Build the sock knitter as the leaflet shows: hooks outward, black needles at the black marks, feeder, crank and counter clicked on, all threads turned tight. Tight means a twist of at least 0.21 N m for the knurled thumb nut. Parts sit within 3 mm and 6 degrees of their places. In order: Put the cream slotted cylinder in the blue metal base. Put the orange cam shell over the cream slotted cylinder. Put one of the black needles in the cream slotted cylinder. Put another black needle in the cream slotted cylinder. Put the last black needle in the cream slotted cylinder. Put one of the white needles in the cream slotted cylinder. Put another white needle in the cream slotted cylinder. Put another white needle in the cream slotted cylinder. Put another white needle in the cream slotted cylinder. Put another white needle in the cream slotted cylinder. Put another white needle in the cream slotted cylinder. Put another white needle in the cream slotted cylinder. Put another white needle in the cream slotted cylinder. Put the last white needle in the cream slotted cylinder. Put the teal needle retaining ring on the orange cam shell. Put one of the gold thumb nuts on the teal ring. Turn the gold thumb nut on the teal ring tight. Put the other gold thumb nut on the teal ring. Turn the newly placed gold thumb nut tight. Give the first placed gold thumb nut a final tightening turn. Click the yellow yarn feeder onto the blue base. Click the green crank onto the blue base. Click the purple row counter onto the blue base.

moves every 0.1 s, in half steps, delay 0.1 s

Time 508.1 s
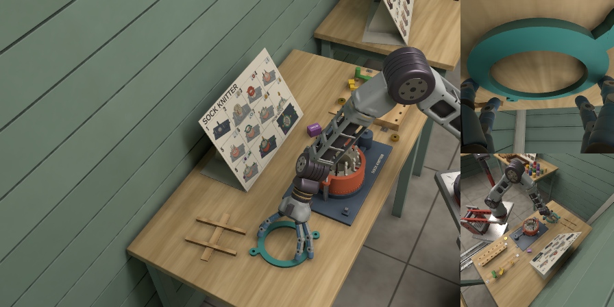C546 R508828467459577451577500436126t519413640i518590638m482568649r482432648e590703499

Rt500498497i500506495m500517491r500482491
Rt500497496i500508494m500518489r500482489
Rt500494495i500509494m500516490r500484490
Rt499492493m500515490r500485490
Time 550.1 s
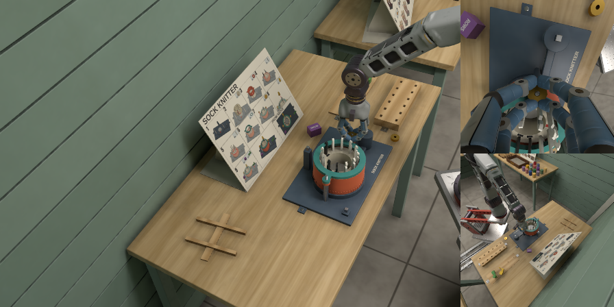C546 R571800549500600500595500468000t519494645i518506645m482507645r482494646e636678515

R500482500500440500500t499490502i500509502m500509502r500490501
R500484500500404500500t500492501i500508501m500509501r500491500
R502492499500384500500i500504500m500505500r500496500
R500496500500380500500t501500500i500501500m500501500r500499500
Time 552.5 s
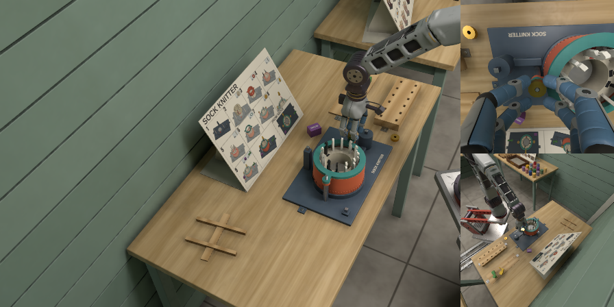C546 R571797549499600500456500410016t519484647i518516647m482516647r482484646e638678513

R500504500498380501500
R500510500500382500500
R500514500500382500500
R500512500500388500500
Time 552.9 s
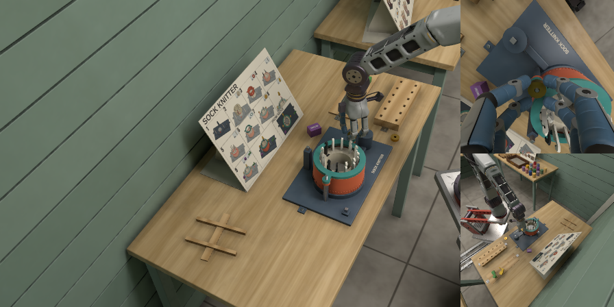C546 R571798549500600500537500407016t519484647i518516647m482516647r482484646e637678514

R500508500500426500500
hold
R500500500500494500500
hold
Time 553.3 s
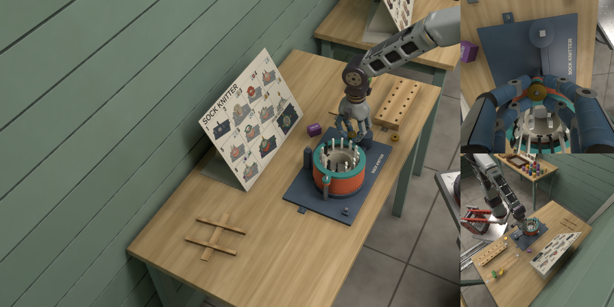C546 R571799549500600500579500439016t519484647i518516647m482516647r482484646e637678514

hold
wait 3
R500502500
hold
hold
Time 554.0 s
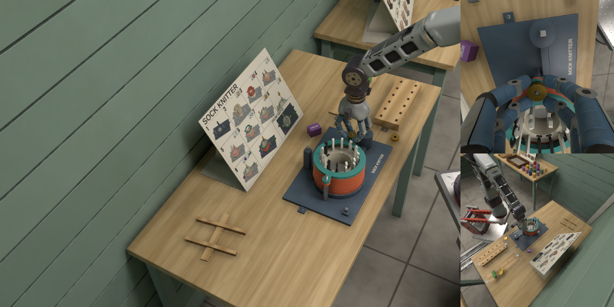C546 R571799549500600500580500439016t519484647i518516647m482516647r482484646e636678514

hold
R500500500500502500500t500502500i500498500m500498500r500501500
R500500500500504500500t500505500i500495500m500495500r500504500
R500500500500508500500t500505500i500495500
R500500500500510500500t500505500i500495500m500495500r500504500
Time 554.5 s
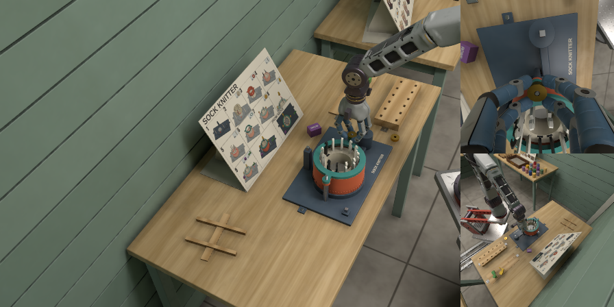C546 R571800549500600500578500437009t519488647i518513647m482513647r482487646e636678515

R500502500500518500500t500505500i500494500m500495500r500505500
R500502500500530500500t500505500i500499500m500495500
R500500500500564500500t500502499i500496499m500497499r500502499
R500500500500596500500t500506497i500492496m500491496r500507497
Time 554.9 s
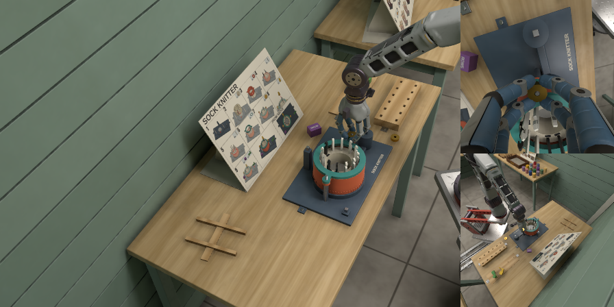C546 R571800549500600500567500426004t519491648i518511647m482511648r482489647e636678515

R500502500500614500500t500510495i500486493m500485493r500512494
R500500500500618500500t500511495i500485493m500484492r500513494
R500500500500618500500m500486493r500512494
R500498500500618500500t499507496
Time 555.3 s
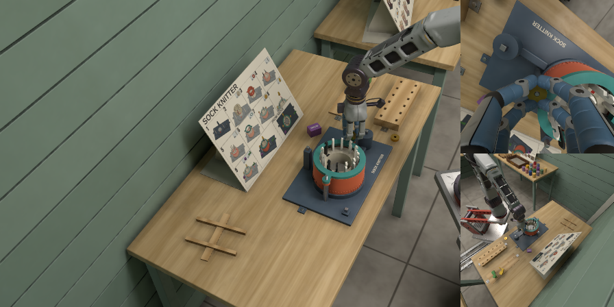C546 R571800549499600500494500400000t519494646i518507645m482506645r482493645e636678515

R500498500500618500500
R500498500500620500500
R500498500500620500500t499508496i500488494m500488494r500511495
R500498500500618500500
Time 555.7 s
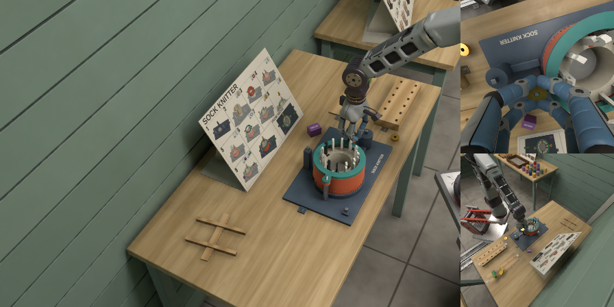C546 R570800549499600500416500445000t519494645i518506645m482506645r482493645e636678515

R500498500500618500500
R502498499500618500500
R502498499500620500500
R500498500502620499500
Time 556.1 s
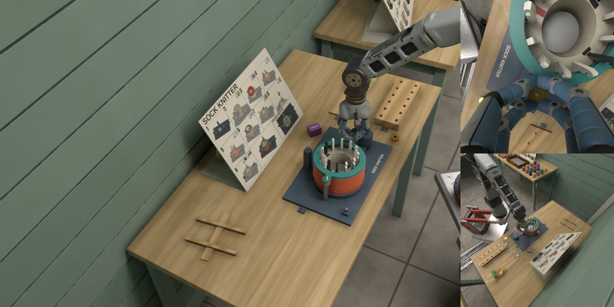C546 R570800549500600500401500514000t519494645i518506645m482506645r482493645e636678515

R500498500502618499500
R502498499501618502500
R502498499501618502500
R500498500500618500500
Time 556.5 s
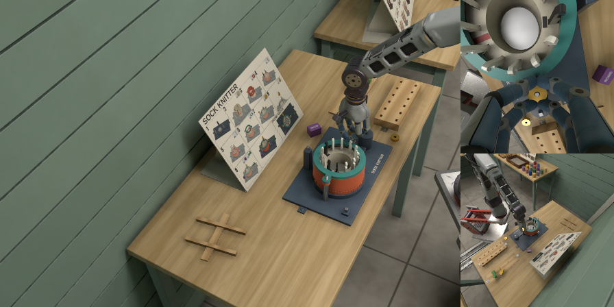C546 R571800549500600501444499583000t519494645i518506645m482506645r482493645e636678514

R500498500500618500500
R500498500500620500500
R502498499501620502500
R500498500500618500500
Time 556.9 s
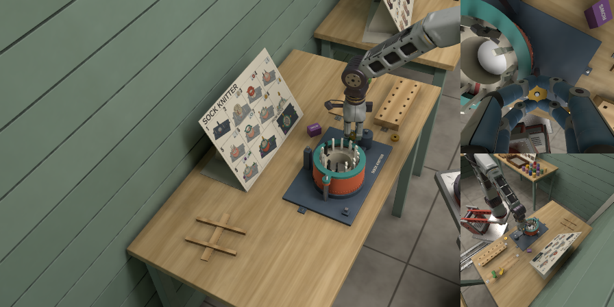C546 R571800549500600500524500597000t519494645i518506645m482506645r482493645e636678515

R500498500500618500500
R500498500500618500500
R500498500501620502500
R500498500500620500500
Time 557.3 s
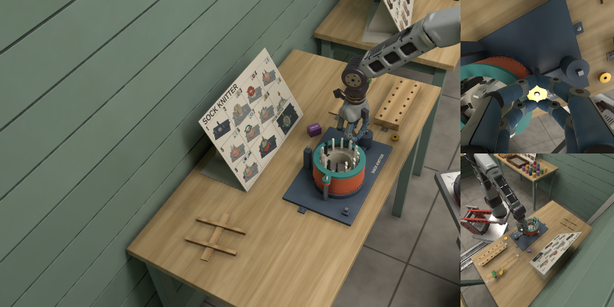C546 R571800549500600500592500539000t519494645i518506645m482506645r482493645e636678515

R500498500500618500500
R500498500500610500500
R500498500500572500500
R500498500500530500500
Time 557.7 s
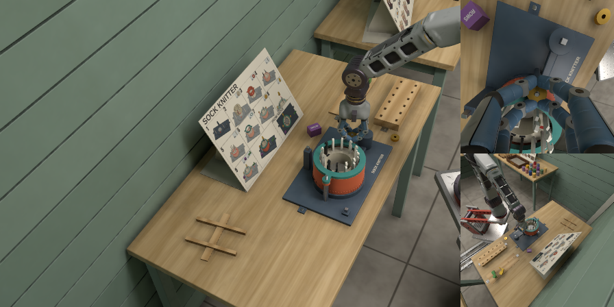C546 R571800549500600500596500472000t519494645i518506645m482506645r482493645e636678515

Rt500505498i500492497m500493497r500506497
hold
R500498500500500500500
Rt499504498i500494497m500494497r500505498
R500498500500498500500t499499500i500500499m500500499r500500499
R500496500500492500500t499493501i500507501m500507501r500494501
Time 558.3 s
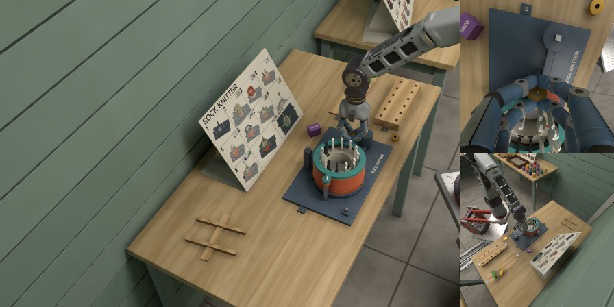C546 R571800549500600500594500467000t519494646i518506645m482506645r482493645e636678515

R500490500500482500500t499491501i500509501m500509501r500492501
R500486500500458500500t499491501i500509501m500510502r500492502
R500486500500422500500t500493500m500508501
R500490500499394498500t500498500i500502500m500503500
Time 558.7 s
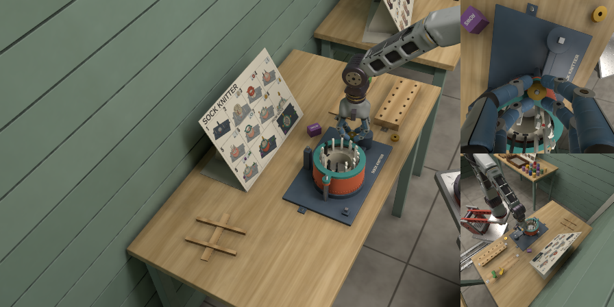C546 R571799549500600500598500481013t518485647i518514646m482514646r482486646e637678514

R500494500499384498500t500501500m500499500r500499500
R500498500500382500500m500498500r500501500
R500500500500382500500r500501500
R500500500500382500500
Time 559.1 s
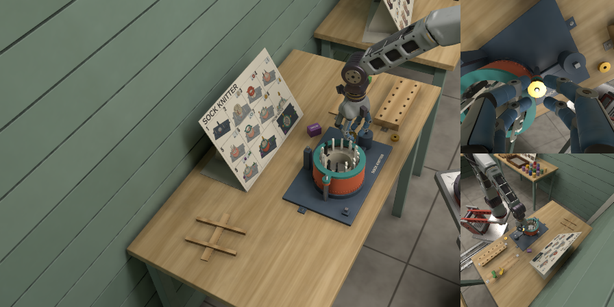C546 R571797549500600500584500555016t518484647i518516646m482516647r482484647e637678514

R500500500500382500500
R500500500500382500500
R500500500500382500500
R500500500500382500500
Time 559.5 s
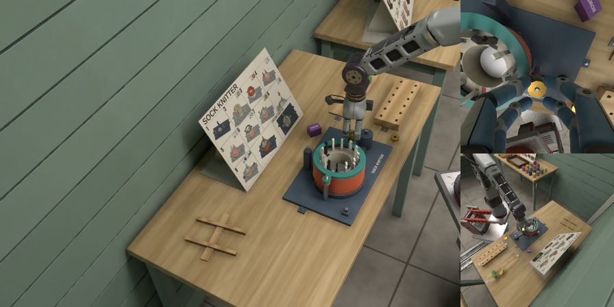C546 R571797549500600501516499599016t518484647i518516646m482516647r482484647e638678514

R500500500499382498500
R500500500499382498500
R500500500500382500500
R500500500500382500500
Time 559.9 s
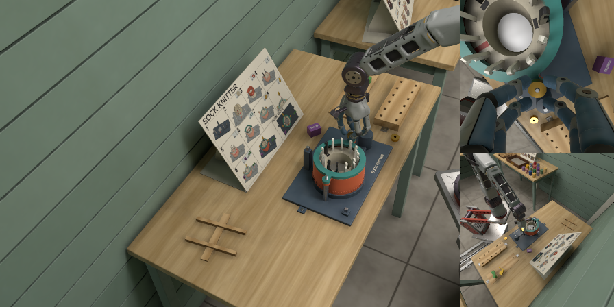C546 R570797549500600501438500579016t518484647i518516646m482516647r482485647e637678514

R500500500500382500500
R500502500499382498500
R502508499500382500500
R500514500500382500500
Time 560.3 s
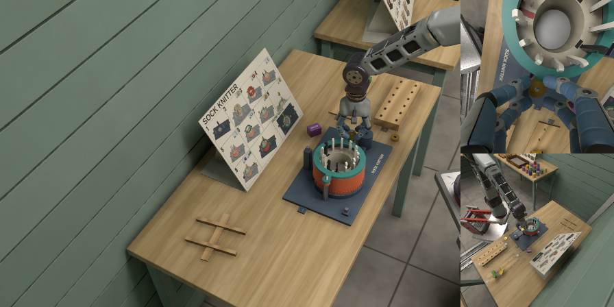C546 R570797549500600501400500498016t518484647i518516646m482516647r482485647e638678514

R500514500500382500500
R498510501500408500500
R500504500500450500500
hold
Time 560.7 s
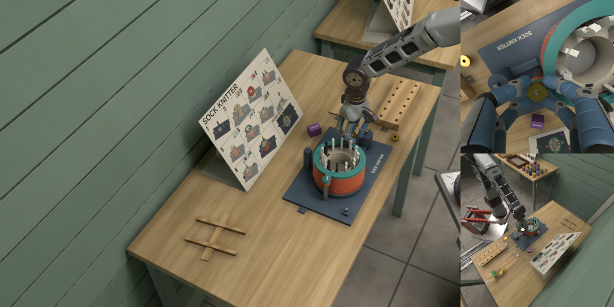C546 R570800549499600500426499433016t518484647i518516646m482516647r482485647e637678514

hold
Ri500499500
Rt500502500m500498500r500502500
R502500499500502500500t500505500i500496500m500495500r500505500
R502500499500504500500i500495500m500495500r500506500
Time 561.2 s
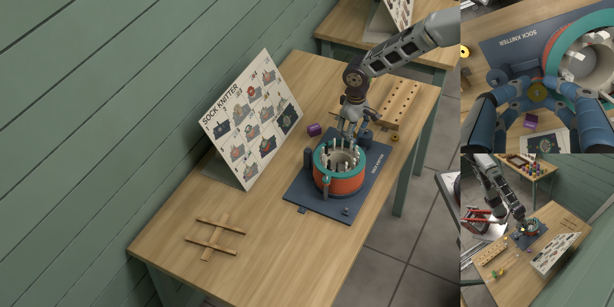C546 R570800549499600500427500431015t518485647i518516646m482515647r482485647e636678514

R500500500500508500500t500505500m500495500r500506500
R500502500500510500500t500505500i500495500m500495500r500503500
R500502500500518500500t501500500i500495500m500500499r500500499
R500500500500530500500i500495500m500500499
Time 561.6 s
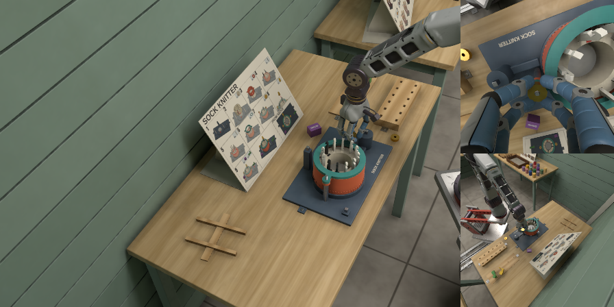C546 R571800549499600500424500435006t518490647i518511647m482511647r482489647e637678514

R500500500500558500500t500505498i500496498m500492497r500507497
R500500500500586500500t499510496i500492496m500486495r500513495
R500500500500602500500t499511496i500490494m500484494r500515494
R500500500500606500500t500509496i500489495m500486494r500514494
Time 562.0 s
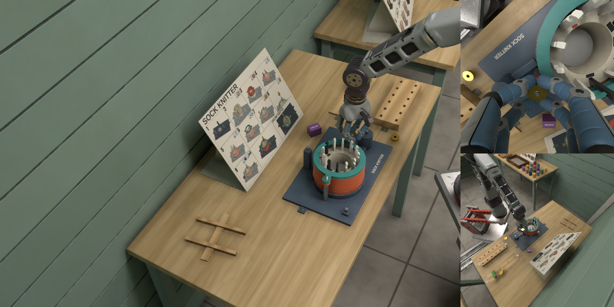C546 R571800549499600501403500476000t519493646i518507646m482508646r482493645e636678514

R500500500500606500500i500489494m500486493r500514494
R500498500500606500500i500489495m500486494
R500498500500606500500t499507497
R500498500500606500500
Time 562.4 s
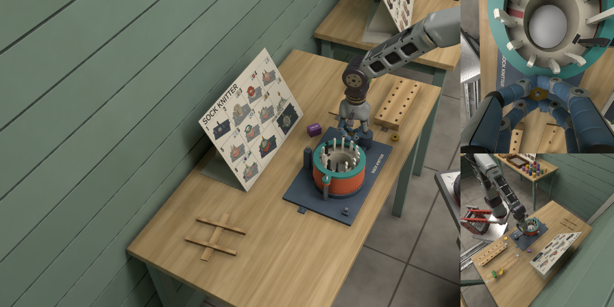C546 R571800549500600501412500548000t519496645i518506645m482507646r482495645e636678514

R500498500501606502500
R500498500501606502500
R500498500500606500500
R500500500500606500500
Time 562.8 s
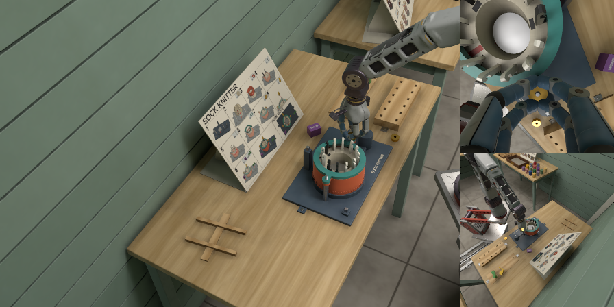C546 R571800549500600501460499591000t519496645i518506645m482507646r482495645e636678514

R500500500500606500500
R500498500501602502500
R501498502500590500500
R501498502500576500500
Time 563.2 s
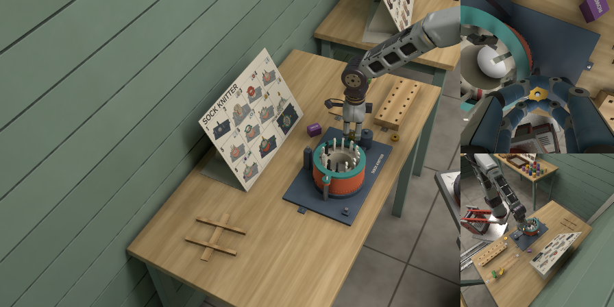C546 R570800549500600500531499595000t519496645i518505645m482507646r482495645e636678515

R500500500500568500500
R500498500501566502500
R502498499501566502500
R500500500500566500500
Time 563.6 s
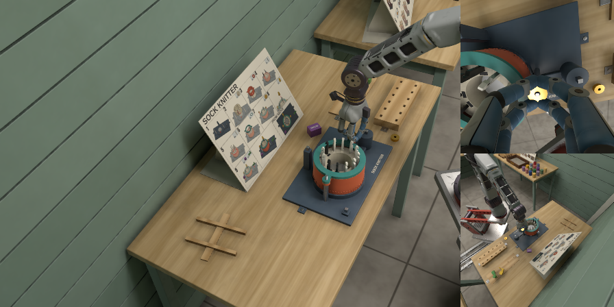C546 R570800549500600500577500563000t519496645i518505645m482506646r482494646e636678515

R500500500500566500500
R500498500500566500500
R502498499500566500500
R502500499500566500500
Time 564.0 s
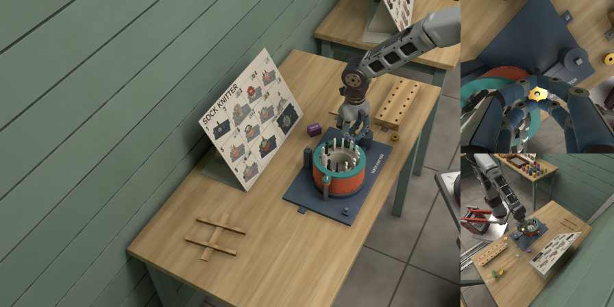C546 R570800549500600500596500528000t519496645i518505645m482506646r482494646e636678515

R500500500500566500500
R500498500500562500500
R500498500500542500500
hold
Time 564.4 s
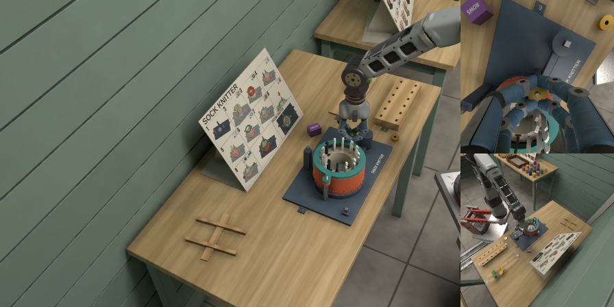C546 R570800549500600499598500483000t519496645i518505645m482506646r482495645e636678515

hold
hold
hold
hold
R502498499
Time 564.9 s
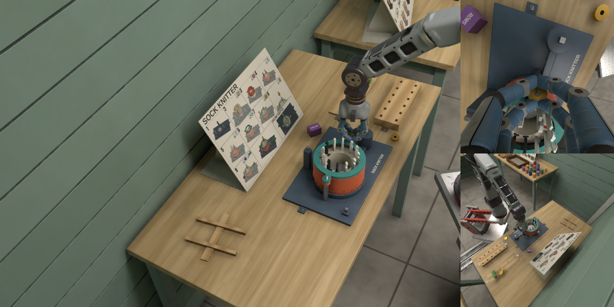C546 R570800549500600499597500475000t519495645i518505645m482506646r482495645e636678515

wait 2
Rt499506497i500492496m500489495r500511495
Rt499497499i500501499m500498498r500501498
Rt499488501i500511501m500509500r500490500
Rt499485501i500514502m500513501r500486501
Rt500486501i500516502m500514501r500486501
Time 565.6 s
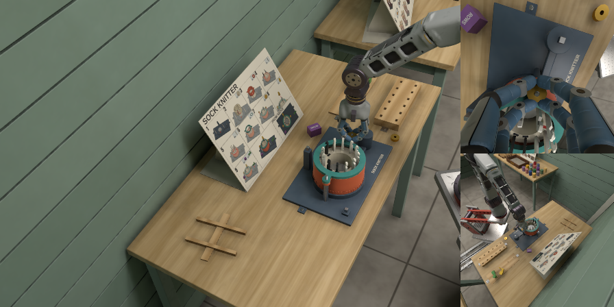C546 R571800549500600499597500475005t519489646i518509645m482510645r482490645e636678515

Rt500492501r500489501
Rt500498500i500504500m500503500r500496500
Rt500501500i500499500r500500501
R500486500i500498500r500502500
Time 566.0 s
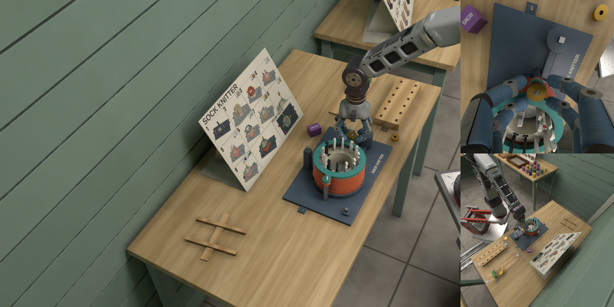C546 R571800549500600500597500475028t518478647i518522647m482521646r482478646e636678515

R500464500
R508452504500492500500
R523460513500476500500
R536480520500454500500
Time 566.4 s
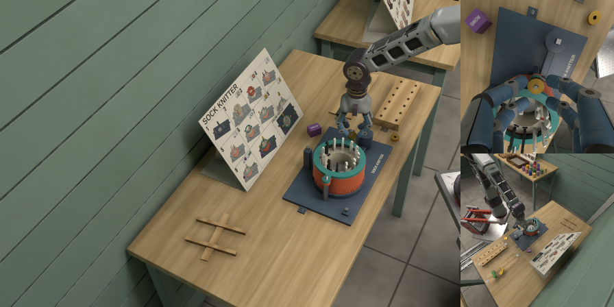C546 R572793549500600500598500479025t518480646i518520647m482520646r482480646e640677513

R543500523500430500500
R541514521502414499500
R537516519502406499500
R533518517500402500500
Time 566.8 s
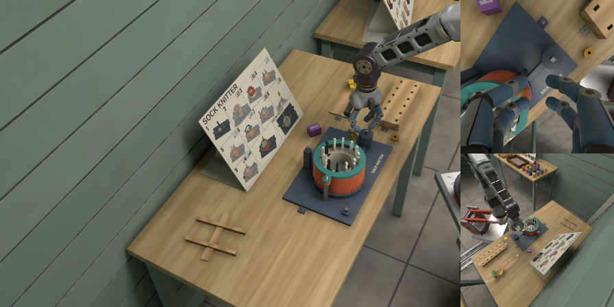C546 R580793554500600500596500529025t518480646i518520647m482520646r482480646e645676512

R533518517499400498500
R533520517500402500500
R532520516500402500500
R532520516500402500500
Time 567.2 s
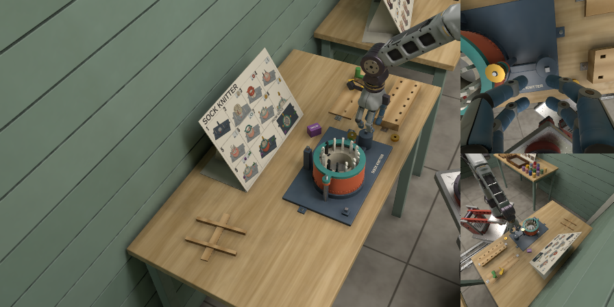C546 R587797557500600500556500583025t518480646i518520647m482520646r482480646e646676513

R531522517502400499500
R531522517500402500500
R531522517500402500500
R532522516500402500500
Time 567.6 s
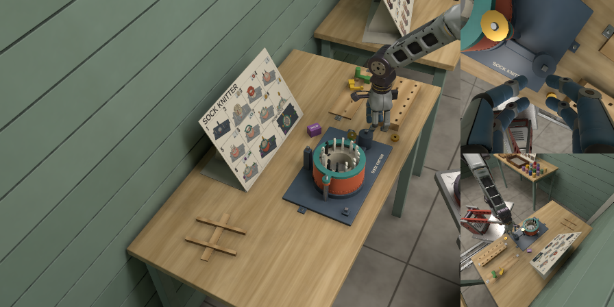C546 R594802561500600500482500598025t518480646i518520647m482520646r482480646e647676515

R532522516500400500500
R532524516500402500500
R531522517500402500500
R529524515502402499500
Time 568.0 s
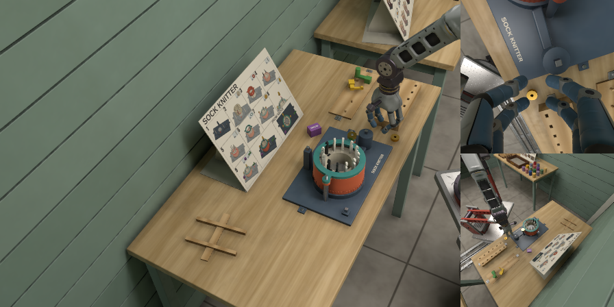C546 R599806564499600500429499570025t518480646i518520647m482520646r482480646e647676517

R529524515502400499500
R533526517500402500500
R536528518500404500500
R537530519500418500500
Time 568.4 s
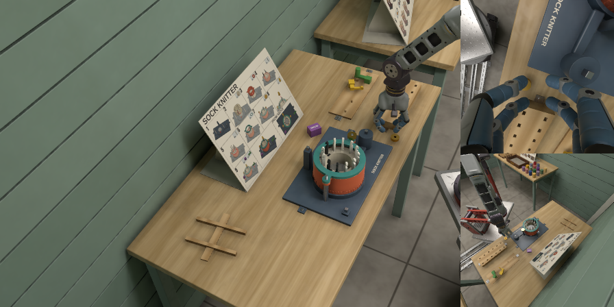C546 R606811568499600500400499509025t518480646i518520647m482520646r482480646e646677520

R539532521500442500500
R531526517500466500500
R516514508
R504502502502496499500
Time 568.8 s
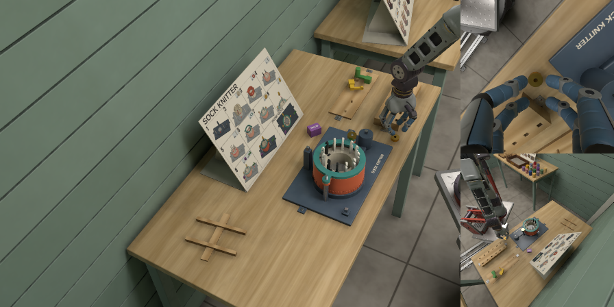C546 R613817571499600500404499472025t518480646i518520647m482520646r482480646e646678526

R500500500
hold
hold
hold
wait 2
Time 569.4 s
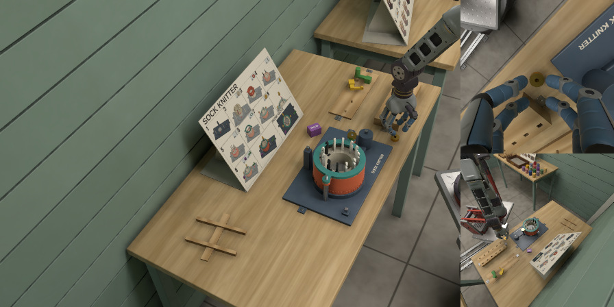C546 R613817571499600501404500472025t518480646i518520647m482520646r482480646e646678525

hold
R500518500
R502536499
R502544499
R502538499
R500534500
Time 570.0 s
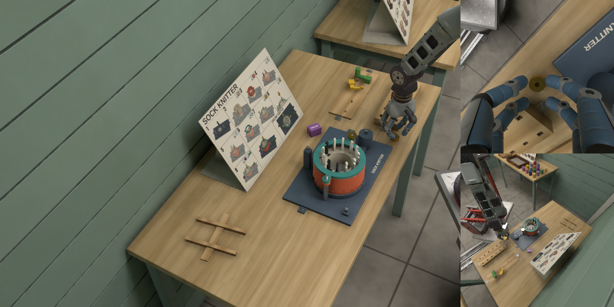C546 R613823571499600500404500472025t518480646i518520647m482520646r482480646e643680530

R500528500
R500516500
R500506500
hold
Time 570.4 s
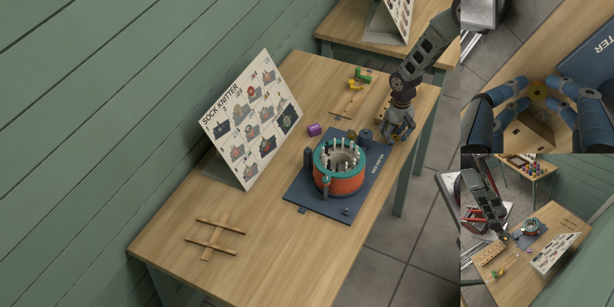C546 R613829571499600500404500472025t518480646i518520647m482520646r482480646e639682535

hold
Rt500503500i500496500m500497500r500503500
Rt500504500i500495500m500495500r500505500
Rt500504500i500495500
Rt500504500i500495500m500495500r500505500
